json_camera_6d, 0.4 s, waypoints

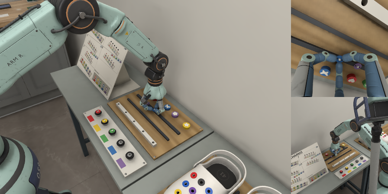R 41 58 937, 1 78 62, -50 -54 68, 15, tips 0 -16 132, 15 8 133, -13 6 132. Base. Camera 640, -2 -78 -63
{"arm": {"position": [0.041, 0.058, 0.937], "rotation": [-0.868, 0.319, -0.381, -0.497, -0.536, 0.682], "gripper": 0.015, "thumb": [0.000, -0.016, 0.132], "index": [0.015, 0.008, 0.133], "middle": [-0.013, 0.006, 0.132]}, "base": [0.000, 0.000, 0.000]}

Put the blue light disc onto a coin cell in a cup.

{"arm": {"position": [0.041, 0.051, 0.931], "rotation": [-0.868, 0.318, -0.382, -0.497, -0.537, 0.682], "gripper": 0.001, "thumb": [0.000, -0.015, 0.131], "index": [0.008, 0.005, 0.130], "middle": [-0.009, 0.005, 0.130]}, "base": [0.000, 0.000, 0.000]}
